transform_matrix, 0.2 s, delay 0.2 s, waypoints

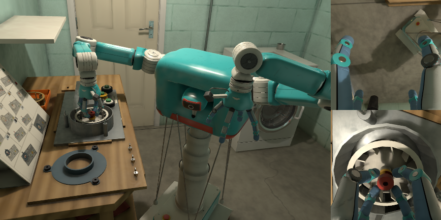R 437 -294 83, 0 1 -100, 32 -95 -1, 32, tips 0 -23 123, 23 0 123, 0 23 123, -23 0 123. L 395 262 209, 0 0 -100, 0 -100 0, 126, tips 0 73 123, 73 0 123, 0 -73 123, -73 0 123. Base. Camera 1054 435 603, -75 -46 -47, -55 83 6
right matrix: 0.949 0.315 0.000 0.437 0.315 -0.949 0.006 -0.294 0.001 -0.006 -1.000 0.083; gripper: 0.032; thumb: 0.000 -0.023 0.123; index: 0.023 0.000 0.123; middle: 0.000 0.023 0.123; ring: -0.023 0.000 0.123
left matrix: 1.000 0.001 -0.002 0.395 0.001 -1.000 -0.001 0.262 -0.002 0.001 -1.000 0.209; gripper: 0.126; thumb: 0.000 0.073 0.123; index: 0.073 0.000 0.123; middle: 0.000 -0.073 0.123; ring: -0.073 0.000 0.123
base: 0.000 0.000 0.000

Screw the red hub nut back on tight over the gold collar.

right matrix: 0.664 0.748 -0.001 0.436 0.748 -0.664 0.006 -0.294 0.004 -0.005 -1.000 0.083; index: 0.024 0.000 0.123; middle: 0.000 0.022 0.123
left matrix: 1.000 0.001 0.000 0.394 0.001 -1.000 -0.001 0.262 0.000 0.001 -1.000 0.210
